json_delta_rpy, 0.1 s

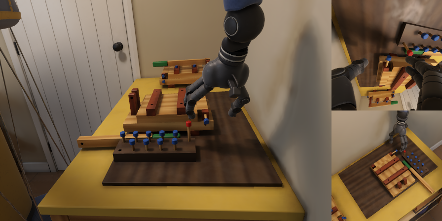R 816 -423 129, -7 44 -90, -98 12 14, 101, tips 0 -62 177, 15 59 179, -15 64 178. Base. Camera 605 -980 394, 12 91 -40, 98 -17 -8

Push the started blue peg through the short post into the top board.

{"arm": {"position": {"x": -0.2, "y": 0.7, "z": 3.8}, "rotation": {"roll": -1.3, "pitch": 0.6, "yaw": -4.7}, "grip": 0.67}}
